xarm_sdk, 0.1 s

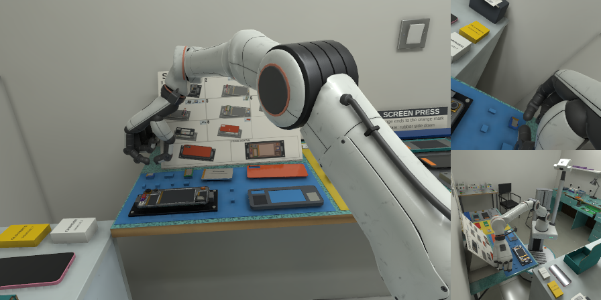R 749 -318 38, -2 -1 -100, 93 37 -2, 0, tips 24 50 155, 26 83 157, 9 61 105, -14 57 94, -31 55 84. Camera 199 216 378, 47 -79 -39, -87 -48 -6
arm.set_servo_cartesian([749.2, -317.8, 37.8, -178.8, 0.0, 111.8])
arm.set_gripper_position(3)
arm.move_thumb(24.5, 50.3, 154.8)
arm.move_index(26.0, 82.8, 157.0)
arm.move_middle(9.1, 61.4, 105.4)
arm.move_ring(-13.8, 57.0, 93.9)
arm.move_little(-30.6, 55.5, 84.4)

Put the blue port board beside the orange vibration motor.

arm.set_servo_cartesian([756.8, -318.2, 36.6, -179.3, -0.2, 112.8])
arm.set_gripper_position(4)
arm.move_thumb(24.5, 50.1, 154.9)
arm.move_middle(9.1, 61.4, 105.6)
arm.move_ring(-13.8, 57.0, 94.1)
arm.move_little(-30.3, 55.5, 84.5)
